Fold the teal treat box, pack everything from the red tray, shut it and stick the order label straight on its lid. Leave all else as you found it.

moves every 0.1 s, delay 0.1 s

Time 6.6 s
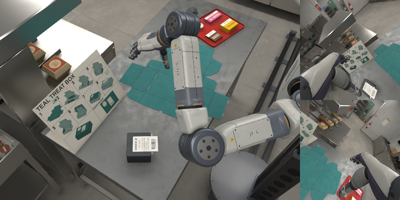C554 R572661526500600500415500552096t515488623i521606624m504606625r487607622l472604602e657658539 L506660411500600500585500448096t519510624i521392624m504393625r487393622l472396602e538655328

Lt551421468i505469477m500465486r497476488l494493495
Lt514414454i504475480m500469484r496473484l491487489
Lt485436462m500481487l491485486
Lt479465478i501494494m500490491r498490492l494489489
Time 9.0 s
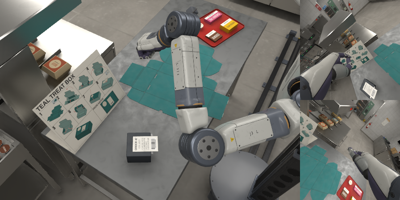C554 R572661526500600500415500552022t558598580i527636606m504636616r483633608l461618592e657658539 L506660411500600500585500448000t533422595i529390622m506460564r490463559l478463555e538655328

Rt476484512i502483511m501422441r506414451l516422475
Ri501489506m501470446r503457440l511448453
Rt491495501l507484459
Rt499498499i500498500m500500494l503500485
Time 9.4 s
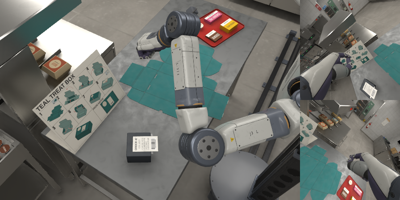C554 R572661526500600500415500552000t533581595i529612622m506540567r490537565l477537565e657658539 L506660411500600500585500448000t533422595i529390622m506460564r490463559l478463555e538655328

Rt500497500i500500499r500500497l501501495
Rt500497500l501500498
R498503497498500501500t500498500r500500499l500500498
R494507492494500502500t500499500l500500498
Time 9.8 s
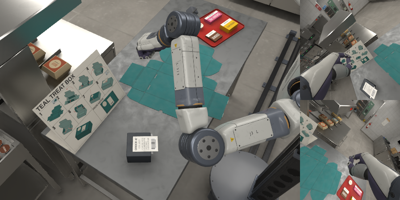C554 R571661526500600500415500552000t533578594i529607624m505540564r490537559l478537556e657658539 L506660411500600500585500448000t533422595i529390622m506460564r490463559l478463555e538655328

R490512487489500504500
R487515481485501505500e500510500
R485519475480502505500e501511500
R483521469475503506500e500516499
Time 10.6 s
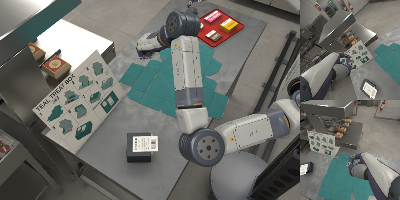C554 R560674501485579440418524552000t533578594i529607624m505540564r490537559l478537554e657669538 L506660411500600500585500448000t533422595i529390622m506460564r490463559l478463555e538656329

R486508459448513498500e506530495
R488502464443515495500e509531494
R488497471438517491500e512533493
R489494483435518487500e514532492
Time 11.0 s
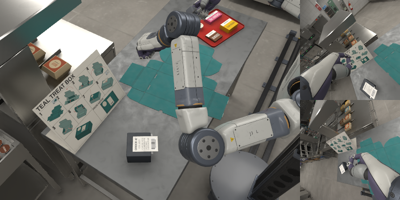C554 R553674483471517406430563533000t533578594i529607624m505540564r490537559l478537554e660682536 L506660411500600500585500448000t533422595i529390622m506460564r490463559l478463555e538655328

R490494495432518483500e515533490
R490498508430518480500e517533488
R490507520427518477500
R492517530426517475500
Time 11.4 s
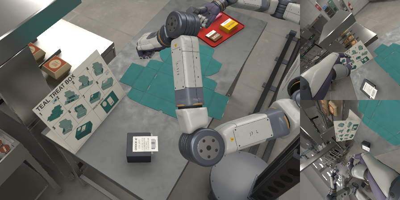C554 R548670483442446439454583470000t533578594i529607624m505540564r490537559l478537554e665695532 L506660411500600500585500448000t533422595i529390622m506460564r490463559l478463555e538655328

R495530536427517474500
R498544540426517474500
R503557539428517475500
R509569535429518476500
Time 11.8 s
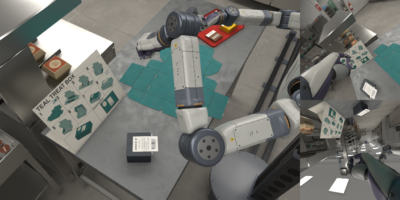C554 R545684502413454520463532413000t533578594i529607624m505540564r490537559l478537554e675706527 L506660411500600500585500448000t533422595i529390622m506460564r490463559l478463555e538655328

R516577529431519477500
R524581521435520478500e525519482
R530581512440521479500e524513484
R534578505445522481500e523511485
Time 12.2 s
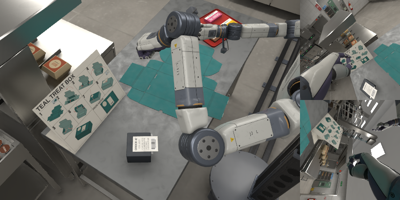C554 R552720515421527555439465429000t533578594i529607624m505540564r490537559l478537554e685716519 L506660411500600500585500448000t533422595i529390622m506460564r490463559l478463555e538655328

R537573497450522482500e521510485
R538566492455522483500e519508486
R538557488461521484500e517506487
R536549486468519486500e515505489
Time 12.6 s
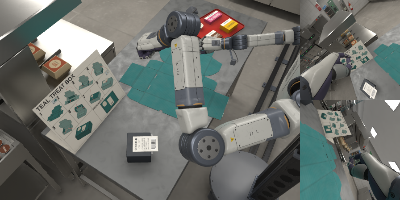C554 R569752513452580536412454485000t533578594i529607624m505540564r490537559l478537554e694720513 L506659411500600500585500448000t533422595i529390622m506460564r490463559l478463555e538655328

R532539486474516487500
R527531487478514489500
R522523489484511491500
R515516492489507494500
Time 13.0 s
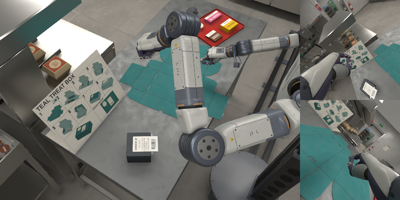C554 R584769506474596512406472521000t533578594i529607624m505540564r490537559l478537554e700722509 L506660411500600500585500448000t533422595i529390622m506460564r490463559l478463555e538655328

R508508496494504497500
R503503499
hold
hold
L503508501500501500500
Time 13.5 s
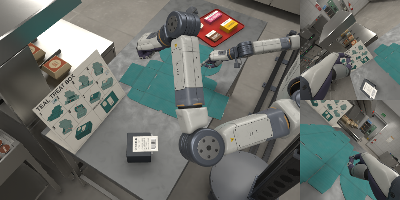C554 R587772504478597506407477528000t533578594i529607624m505540564r490537559l478537554e702722507 L506660411500600500585500448000t533422595i529390622m506460564r490463559l478463555e538655329

L507518502501502501500
L511532502501503501500
L515544503502505502500
L519556504502506502500
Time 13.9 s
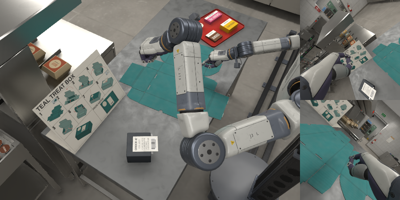C554 R587772504478597506407477527000t533578594i529607624m505540564r490537559l478537554e702722507 L508667412499600501584501446000t533422595i529390622m506460564r490463559l478463555e539659325

L522563505503507502500
L523565505503507503500e514519478
L523565505503507503500e514518479
L524565506503508502500e512518485
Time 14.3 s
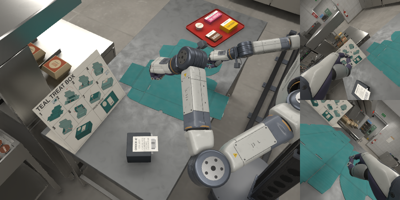C554 R587772504478597506407477527000t533578594i529607624m505540564r490537559l478537554e702722507 L517692414495600504578506438000t533422595i529390622m506460564r490463559l478463555e545668316

L524566506503508502500
L523565506503507503500
L523566505503507503500
L523566505503507503500
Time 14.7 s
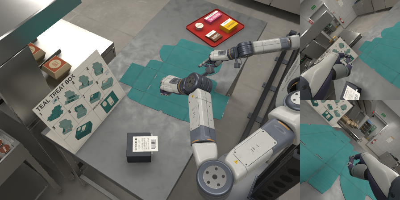C554 R587772504478597506407477527000t533578594i529607624m505540564r490537559l478537554e702722507 L526720417492599509571512430000t533422595i529390622m506460564r490463559l478463555e549677312

L523565505503507503500
L523565506503507502500
L523565506503507502500e510529504
L521558505503507503500
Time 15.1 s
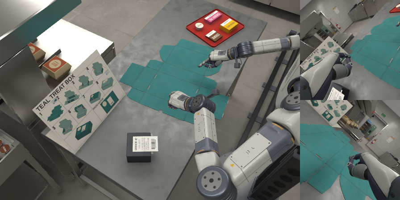C554 R587772504478597506407477527000t533578594i529607624m505540564r490537559l478537554e702722507 L536747419490599514562517424000t533422595i529390622m506460564r490463559l478463555e553689312

L518550504503506503500
L513537503502504502500
L508524502501502501500
L504512501
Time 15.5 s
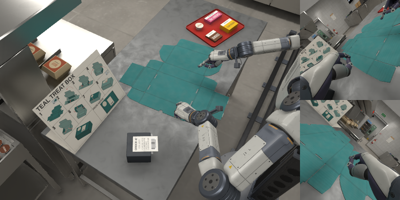C554 R587772504478597506407477527000t533578594i529607624m505540564r490537559l478537554e702722507 L544769421488598518555522419000t533422595i529390622m506460564r490463559l478463555e558700314

hold
hold
hold
L499499500500501500500
hold
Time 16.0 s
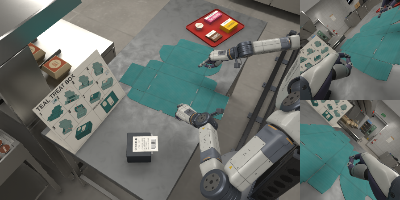C554 R587772504478597506407477527000t533578594i529607624m505540564r490537559l478537554e702722507 L545772422488598518554522419000t533422595i529390622m506460564r490463559l478463555e559702315

R501504500 L500505499
R502513499 L501513499
R503524499e500505494 L502524498
R504534499500500499500 L502535497
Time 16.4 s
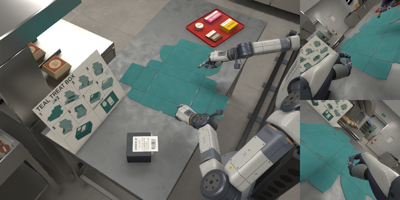C554 R587774504478597506407477527000t533578594i529607624m505540564r490537559l478537554e702723506 L545774422488598518554522419000t533422595i529390622m506460564r490463559l478463555e560703315

R503537499 L502538497e510517506
R502532498 L501531498e508514506
R501524499 L500523499e507512505
R501518500 L500518499e506510504
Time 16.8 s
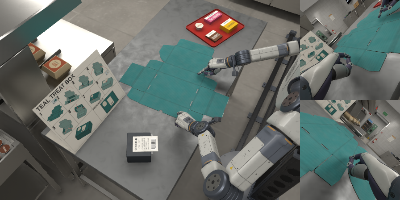C554 R588788504479598506406478527000t533578594i529607624m505540564r490537559l478537554e702726502 L546788421488598519554522419000t533422595i529390622m506460564r490463559l478463555e563709317

R501512500i500502498 L501511500e504506503
R501511500i500502498 L500508500500500500500
Ri501500499
Ri501500498
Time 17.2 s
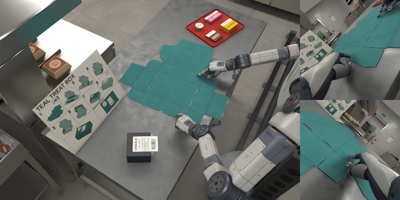C554 R589791503476597507407475527000t533578594i528611622m505540564r490537559l478537554e702728499 L546792420487597520553524419000t533422595i528387620m506460564r490463559l478463555e566712318

Li501505502
R502507498 L500505497i501506502
R507506491i501496499 L502506490497502499500
R512505484500499497500i501496499 L503506484497504499500i501507502
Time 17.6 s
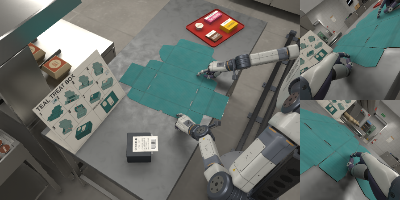C554 R589792503476597507407475527000t533578594i528615618m505540564r490537559l478537554e702728499 L546792420487597521553525419000t533422595i529386620m506460564r490463559l478463555e566712317

R514503479500497497500i502493501 L504504479497506499500i501509503
R517502477500497498500i501492503 L505503475498508499500i499513505
R520502476500496498500i501491504 L507504473498510499500i498513505
R521502477499496498500i500490505 L508504474497511499500i497514505
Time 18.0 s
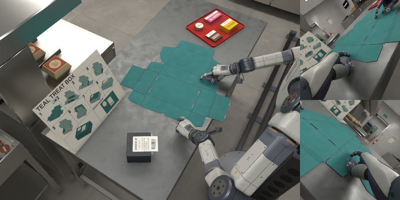C554 R595793496477597506406476525000t533578594i530617615m505540564r490537559l478537554e708728495 L548792413489597522546524415000t533422595i531384618m506460564r490463559l478463555e567708312

R521502481499497498500i500490505 L510504478497510499500i497514505
R518503486500498498500i499490505 L509505483498508500500i498515506
R514504490500498497500i499490505 L508505488498505500500i498515506
R509504494i499489505 L505505492497503499500i499516506
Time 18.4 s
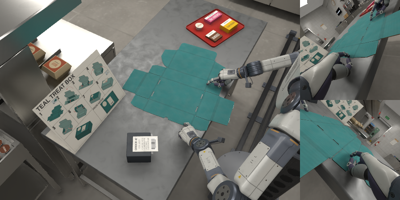C554 R603792488477597505405476521000t533578594i530616617m505540564r490537559l478537554e715726492 L551792405491597523534524409000t533422595i529385619m506460564r490463559l478463555e568703306

Ri499488505
R502504500i499488506 Li499516506
Ri499487506 Li499517506
hold
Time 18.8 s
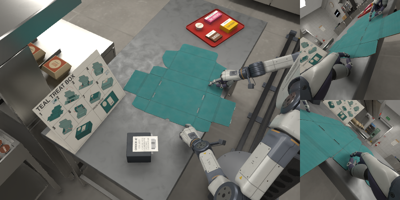C554 R604792487477597504405477520000t533578594i530615618m505540564r490537559l478537554e716725491 L552792404492597523532524408000t533422595i528386620m506460564r490463559l478463555e568702305

R500502500i499484506 L500503498i500517505
R497496500i499484506 L498497502
R495487500i499483506 L497488504i500518505
R497477500 L498477502498500500500i499515504
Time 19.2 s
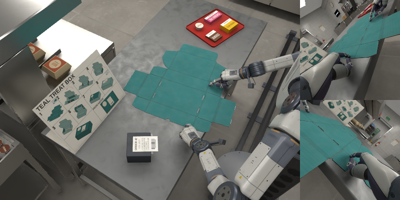C554 R604791487477597504405477520000t533578594i529610621m505540564r490537559l478537554e716725492 L552791405493597522532524408000t533422595i529391622m506460564r490463559l478463555e567701305

R496474503i499495501e497491517 L496474503499499500500i499508501
R492480507i500508497e493494516 L491480507499498500500i500493498
R484490515500502500500i500511496e486500513 L482490514499497500500i501486496
R474497523500503500500 L471497523500495500500i500488497
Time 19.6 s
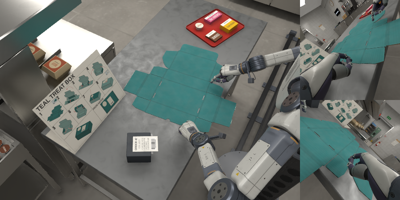C554 R602782488479598505404479520000t533578594i528600625m505540564r490537559l478537554e714723498 L550782406492598521533522408000t533422595i528404625m506460564r490463559l478463555e562695305

R464500532500504500500i500505498 L461501531500492500500i500493498e481507529
R458502538500505500500 L454502536500491500500i500497499
R454502542500505500500 L449501540500490500500
R453501543500505500500 L449501541500490500500
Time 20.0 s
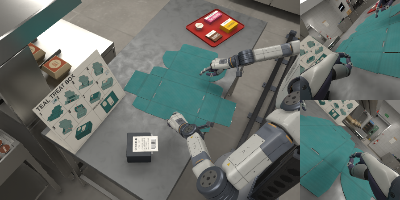C554 R588782500480598506406479526000t533578594i528610621m505540564r490537559l478537554e702726503 L534782418490598520542522412000t533422595i529391622m506460564r490463559l478463555e554697316

R453500542500505500500 L450501540500490500500
R452501542500506500500 L449501541500489500500
R452501543500506500500 L449501541499489500500e485501553
R452502543500506500500 L449501541499490500500e487499556
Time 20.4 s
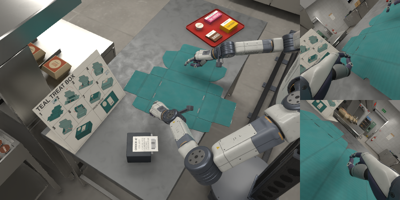C554 R567782518481598507408479533000t533578594i528610621m505540564r490537559l478537554e681727507 L512782435488598518555521419000t533422595i529390621m506460564r490463559l478463555e547700335

R454502542500505500500 L455501536500491501500e492500552
R455501541500505500500 L464504530500492501500
R460501536501505500500 L475509520500494500500
R468504528501504500500 L487517510
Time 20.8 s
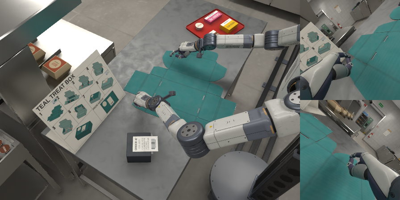C554 R547783536482598508410480540000t533578594i528610621m505540564r490537559l478537554e658724509 L493783450486598516565521427000t533422595i529390621m506460564r490463559l478463555e542700358

R479511519 L496521502
R490518510501501501500 L500519500
R497521503 L500512500
R500518500 L501506500500500501500
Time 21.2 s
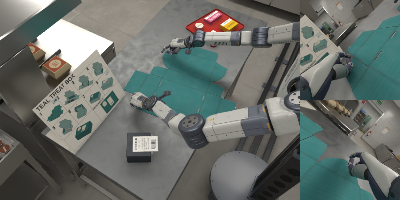C554 R537787544482598509412480543000t533578594i528610621m505540564r490537559l478537554e642719506 L489790452486598515567520429000t533422595i529390621m506460564r490463559l478463555e545704366

R501511500
R501506499
hold
R500503500i501498501 L500502500
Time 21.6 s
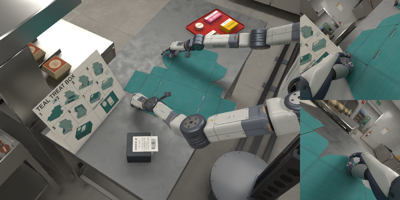C554 R537792544481598510412479543000t533578594i528611620m505540564r490537559l478537554e639719504 L489791452485598516567521429000t533422595i529390621m506460564r490463559l478463555e546705367

Li500501501
hold
R503502498 L503502498
R509503496i500497501 L508503495i500502501
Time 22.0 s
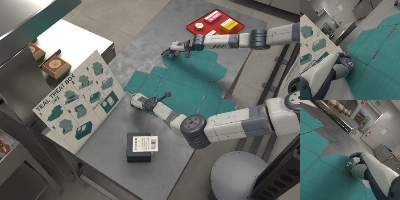C554 R537792544480598510412478543000t533578594i529611621m505540564r490537559l478537554e639719504 L489792452485598516567522429000t533422595i529389621m506460564r490463559l478463555e546705367

R517503494500499499500i500497502 L512503493499502499500i501502501
R523502493499498499500i500496502 L514502493499503499500i501505502
R527502494499497499500i500494502 L516502494499504500500
R530503494500496499500i500496502e535504511 L518503495500506500500i500506502
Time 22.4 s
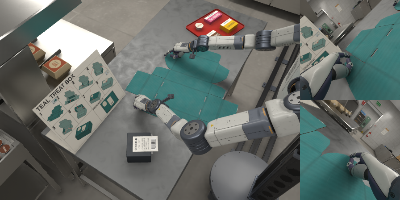C554 R544792542480598509412478541000t533578594i529612621m505540564r490537559l478537554e648723506 L494792450486598516565521427000t533422595i529387620m506460564r490463559l478463555e546706362

R532503494500496499500i499495502 L518503495500506500500i500506502
R533503493500496499500 L518503494500506499500i500506502
R532503493499496500500i499496502 L519503494499506499500
R533503492499496499500i499495502 L519503494499507500500i500506502
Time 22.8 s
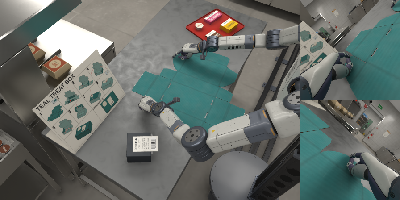C554 R556792540480597509410478536000t533578594i529612621m505540564r490537559l478537554e663724510 L502792448487597518559522422000t533422595i529388621m506460564r490463559l478463555e547707355

R533503492500496499500i499496502 L520503495499507500500i500507502
R532503493500495499500 L519503495499506499500
R531503493499496499500i500495501 L519503495499506499500
R528503493499496499500 L517503495500506500500i500506502
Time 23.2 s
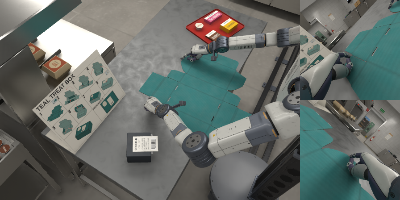C554 R569792537479597508408477531000t533578594i529613621m505540564r490537559l478537554e677723512 L509792446488597519552522418000t533422595i529390621m506460564r490463559l478463555e547707350

R522503494 L513503496500505500500
R515502496500498499500i499493502 L509503497499503499500
R509502498 L505503498
Ri499493502 Li501506502
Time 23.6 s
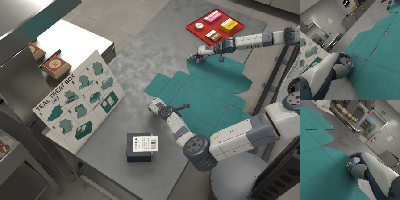C554 R577792535478597507407477528000t533578594i529610621m505540564r490537559l478537554e686721514 L514792445489597520547523415000t533422595i528390621m506460564r490463559l478463555e548707347

L501503499499501500500
hold
R502503499i499493502
R502499500 L501499500
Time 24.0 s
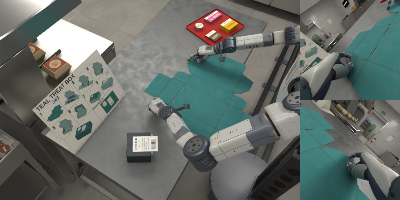C554 R577792535478597507407477528000t533578594i529609621m505540564r490537559l478537554e686721514 L514792445489597521547523415000t533422595i529390621m506460564r490463559l478463555e548707347

R501491500 L500492500e492488501
R502484498i500494502 L500482500e489482498
R504481494500500500500i501502500 L501474500i500500501
R511483486499500502500i501506499 L507475498500502500500i500496499
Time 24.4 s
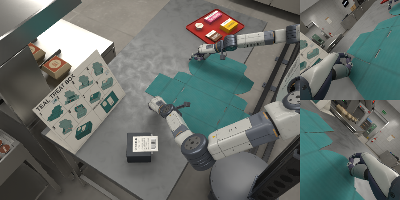C554 R578787534479597507407478528000t533578594i528602623m505540564r490537559l478537554e688719515 L514787445489597520547523415000t533422595i529396623m506460564r490463559l478463555e546704346

R519489475498500503500i501507498 L515484494500505500500i499495498
R525494465498499503500 L526493491500509500500
R530496458498499504500i500502499 L537499487500512500500
R532496455497500505500 L546501484501514500500i500499500
